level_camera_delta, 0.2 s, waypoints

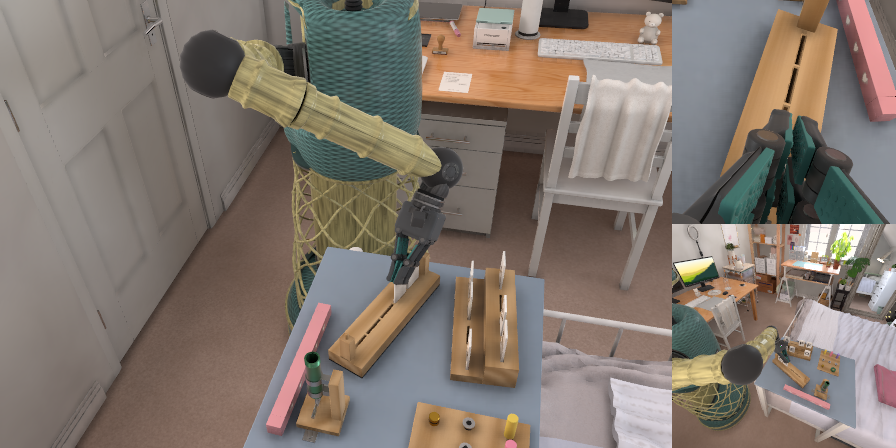R 84 903 901, -39 76 -52, -80 0 59, 3. Camera 1839, -3 64 76, 100 5 0

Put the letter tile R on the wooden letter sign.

R500504500500500501497
